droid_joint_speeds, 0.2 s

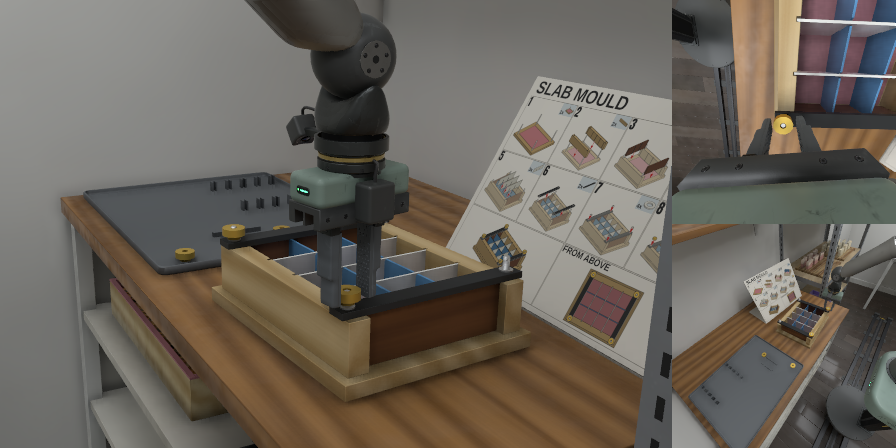R joints 55 42 41 104 -36 48 -98, 507 -218 108, 0 0 -100, 98 19 0, 34. Torso joints 584. Base. Camera 128 -878 400, 46 84 -29, 88 -48 2

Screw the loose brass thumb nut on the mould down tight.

[-0.01, 0.00, -0.01, 0.00, 0.00, 0.00, 0.01, 1.00, 0.000, 0.000, 0.000, 0.00]
